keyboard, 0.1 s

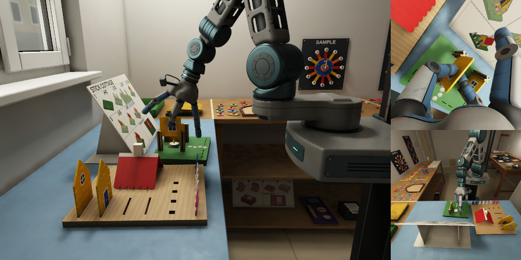R -87 253 937, -41 91 5, 11 0 99, 0, tips 0 -9 156, 99 0 155, 0 8 156, -104 0 153. Base. Camera 382, 0 29 96, 100 1 0

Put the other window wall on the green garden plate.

> r11 w1 q1 ring -2 0 -1
